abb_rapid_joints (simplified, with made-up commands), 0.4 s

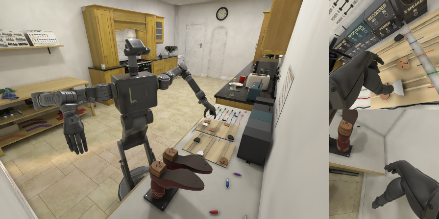R joints 99 108 -82 136 -98 71 -150, 297 -397 327, 0 0 -100, 100 1 0, 96, tips 15 -12 123, 21 106 124, 4 106 125, -13 107 122, -28 104 102. L joints 73 122 -114 114 37 -23 66, 180 610 112, 2 0 -100, -81 -58 -1, 47, tips 15 -4 124, 15 -89 125, 6 -44 74, -10 -41 66, -22 -39 59. Torso joints 396. Base. Camera 987 -370 778, -76 47 -44, 53 85 0
T_ROB_R: MoveAbsJ [98.5,107.8,-81.6,136.2,-97.7,70.6,-150.0], v10, fine, tool0;
T_ROB_R: g_MoveTo 96.0;
T_ROB_R: Set_thumb [14.9,-12.0,123.1];
T_ROB_R: Set_index [21.1,105.7,124.2];
T_ROB_R: Set_middle [4.0,106.3,125.3];
T_ROB_R: Set_ring [-12.5,106.7,121.6];
T_ROB_R: Set_little [-28.1,104.4,102.2];
T_ROB_L: MoveAbsJ [72.6,122.1,-113.5,113.8,37.0,-23.4,66.1], v10, fine, tool0;
T_ROB_L: g_MoveTo 47.4;
T_ROB_L: Set_thumb [14.6,-4.1,124.2];
T_ROB_L: Set_index [14.8,-89.2,125.2];
T_ROB_L: Set_middle [6.2,-43.8,73.8];
T_ROB_L: Set_ring [-9.8,-40.6,66.3];
T_ROB_L: Set_little [-21.7,-39.3,59.1];
Set_torso [396.2];
Set_base [0.0,0.0,0.0];

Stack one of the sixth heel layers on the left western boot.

T_ROB_R: MoveAbsJ [98.5,107.6,-81.7,136.1,-97.8,70.6,-150.0], v10, fine, tool0;
T_ROB_L: MoveAbsJ [71.4,123.7,-121.4,102.8,37.1,-8.9,63.4], v300, fine, tool0;
T_ROB_L: g_MoveTo 47.1;
T_ROB_L: Set_thumb [14.7,-4.9,124.1];
T_ROB_L: Set_index [14.8,-89.4,125.2];
T_ROB_L: Set_middle [6.3,-43.5,73.1];
T_ROB_L: Set_ring [-9.8,-40.6,66.5];
T_ROB_L: Set_little [-21.0,-39.1,59.1];
Set_base [-0.1,0.2,0.0];
